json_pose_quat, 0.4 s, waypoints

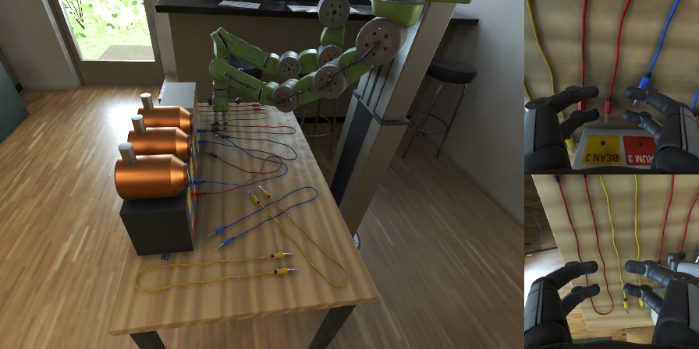R 500 -307 97, -1 0 -100, 8 100 0, 33, tips 18 -24 131, 18 25 130, -18 24 131, -18 -25 131. L 523 -142 31, 3 0 -100, -4 100 0, 33, tips 18 24 131, 18 -24 130, -18 -25 131, -18 25 130. Base. Camera 515 921 672, -14 -74 -66, -99 13 6
{"right": {"position": [0.500, -0.307, 0.097], "rotation": [0.007, -0.041, -0.999, -0.002], "gripper": 0.033, "thumb": [0.018, -0.024, 0.131], "index": [0.018, 0.025, 0.130], "middle": [-0.018, 0.024, 0.131], "ring": [-0.018, -0.025, 0.131]}, "left": {"position": [0.523, -0.142, 0.031], "rotation": [0.013, -0.018, 1.000, 0.002], "gripper": 0.033, "thumb": [0.018, 0.024, 0.131], "index": [0.018, -0.024, 0.130], "middle": [-0.018, -0.025, 0.131], "ring": [-0.018, 0.025, 0.130]}, "base": [0.000, 0.000, 0.000]}

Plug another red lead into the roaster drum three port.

{"right": {"position": [0.500, -0.306, 0.097], "rotation": [0.004, -0.042, -0.999, -0.001], "gripper": 0.034, "middle": [-0.018, 0.025, 0.131], "ring": [-0.018, -0.026, 0.131]}, "left": {"position": [0.524, -0.141, 0.023], "rotation": [0.013, 0.011, 1.000, 0.002], "gripper": 0.024, "thumb": [0.018, 0.020, 0.131], "index": [0.018, -0.019, 0.130], "middle": [-0.018, -0.020, 0.131], "ring": [-0.018, 0.020, 0.130]}}
